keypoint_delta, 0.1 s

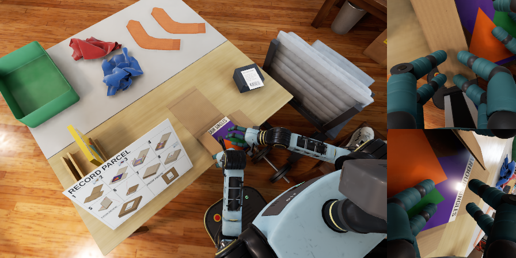R 185 932 356, -74 61 27, -58 -79 20, 42, tips 19 -29 131, 19 29 131, -19 29 131, -19 -29 131. L 140 927 258, -2 95 30, 93 -9 36, 12, tips 18 15 131, 19 -14 131, -19 -15 131, -19 10 130. Base. Camera 1789, 1 92 39, 100 -1 0

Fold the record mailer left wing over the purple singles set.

R499504499504506499497495502t500493500i500500500m500501499r500494501 L495504516524501489521508476t500503501i500499500m500500500r500506501 B500500500
